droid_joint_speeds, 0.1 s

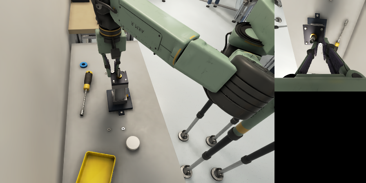R joints -68 113 78 104 65 95 -151, 679 90 167, 0 0 -100, 93 37 0, 15. Torso joints 602. Base. Camera 575 513 584, 1 -63 -78, -99 -11 8

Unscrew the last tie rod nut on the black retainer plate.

[0.09, -0.30, -0.21, -0.01, 0.22, 0.29, 2.08, 0.87, 0.000, 0.000, 0.000, 0.00]
